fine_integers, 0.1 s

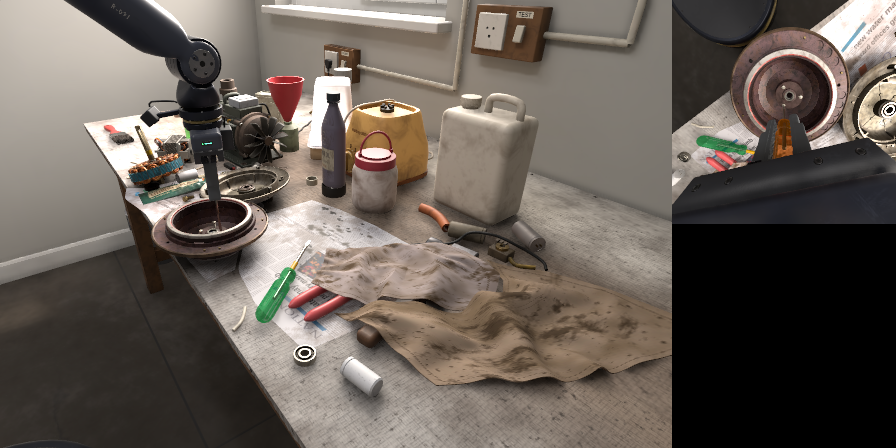R 581 11 126, 0 0 -100, 29 96 0, 19. Base. Camera 348 -702 461, 50 71 -49, 82 -58 0
58093,1102,12582,4594,31073,-38,1907,0,0,0

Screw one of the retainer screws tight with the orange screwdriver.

58075,1063,12600,-3469,31225,-40,7,6,-2,1
